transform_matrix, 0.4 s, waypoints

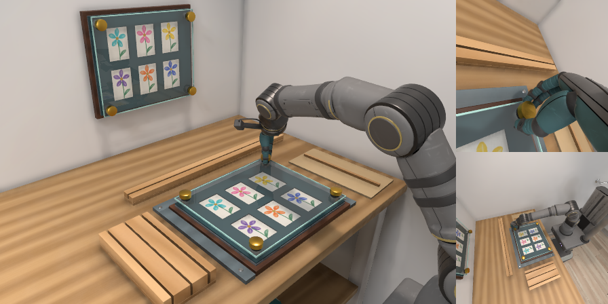R 578 -100 49, -1 1 -100, 61 -80 -2, 24, tips 13 19 105, 20 57 106, 5 56 104. Base. Camera 12 585 511, 64 -62 -45, -68 -73 2
matrix: 0.796 0.605 -0.014 0.578 0.606 -0.796 0.012 -0.100 -0.004 -0.018 -1.000 0.049; gripper: 0.024; thumb: 0.013 0.019 0.105; index: 0.020 0.057 0.106; middle: 0.005 0.056 0.104
base: 0.000 0.000 0.000

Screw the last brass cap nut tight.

matrix: 0.043 0.999 -0.004 0.579 0.999 -0.043 -0.002 -0.100 -0.002 -0.004 -1.000 0.050; gripper: 0.027; index: 0.020 0.060 0.106
